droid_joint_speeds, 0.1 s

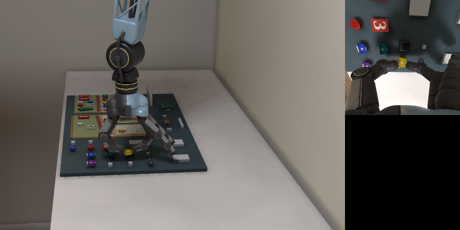R joints 15 75 4 112 21 -9 -26, 538 -93 895, 3 0 -100, 99 -14 3, 17, tips 0 -22 158, 30 121 160, 0 18 160, -30 118 163. Torso joints 904. Camera 249 -1532 1542, 26 90 -34, 96 -27 3

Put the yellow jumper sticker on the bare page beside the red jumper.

[-0.36, -0.03, 0.09, 0.10, 0.33, -0.10, 0.06, 0.91, 0.000, 0.000, 0.000, 0.000, 0.000, 0.000, 0.000, 0.000, 0.000, 0.000, 0.000, 0.000, -0.021]
